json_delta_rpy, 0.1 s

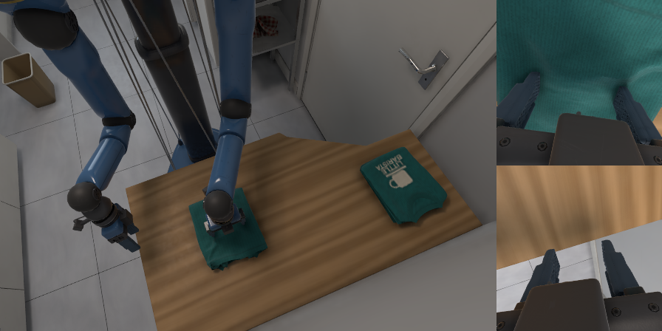R 448 -285 91, 34 12 -93, 94 1 34, 55. L 497 -7 24, 0 0 -100, 1 -100 0, 94. Base. Camera 763 8 987, -42 12 -90, 36 93 -4

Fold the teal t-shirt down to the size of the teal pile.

{"left": {"position": {"x": -2.2, "y": 0.2, "z": 0.0}, "rotation": {"roll": -0.1, "pitch": -0.1, "yaw": -1.7}}}
